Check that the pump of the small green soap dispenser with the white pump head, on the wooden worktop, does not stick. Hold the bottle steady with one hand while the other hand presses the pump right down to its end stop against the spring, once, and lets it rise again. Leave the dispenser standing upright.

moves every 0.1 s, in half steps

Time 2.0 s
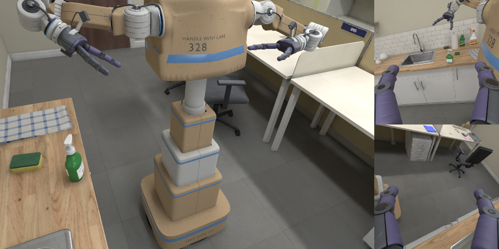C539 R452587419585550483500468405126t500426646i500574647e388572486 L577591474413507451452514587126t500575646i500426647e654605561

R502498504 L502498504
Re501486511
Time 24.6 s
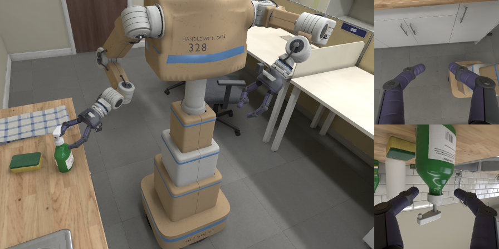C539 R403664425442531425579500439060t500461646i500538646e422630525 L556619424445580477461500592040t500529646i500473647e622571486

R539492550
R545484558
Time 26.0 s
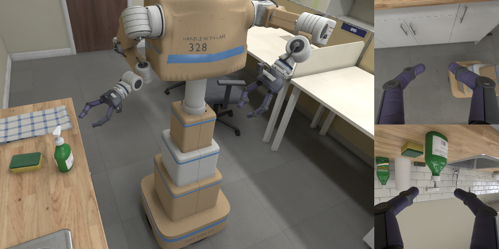C539 R419655445442531425579500439060t500461646i500538646e437622544 L556619424445580477461500592040t500529646i500473647e622571486

hold
hold
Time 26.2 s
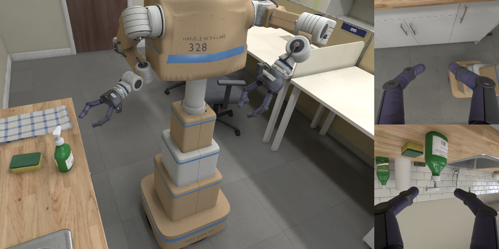C539 R419655445442531425579500439060t500461646i500538646e437622544 L556619424445580477461500592040t500529646i500473647e622571486

hold
hold
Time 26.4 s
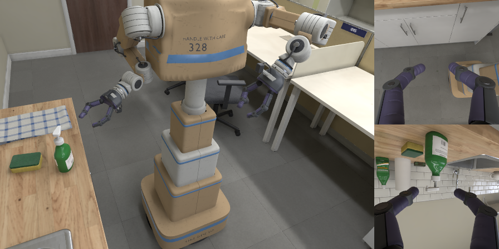C539 R419655445442531425579500439060t500461646i500538646e437622544 L556619424445580477461500592040t500529646i500473647e622571486

hold
hold
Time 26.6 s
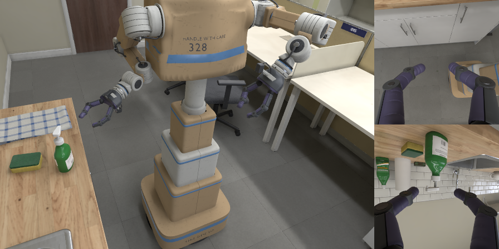C539 R419655445442531425579500439060t500461646i500538646e437622544 L556619424445580476461500592040t500529646i500473647e622571486

hold
hold
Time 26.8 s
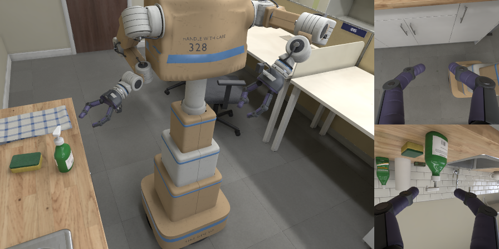C539 R419655445442531425579500439060t500461646i500538646e437622544 L556619424445580477461500592040t500529646i500473647e622571486

done
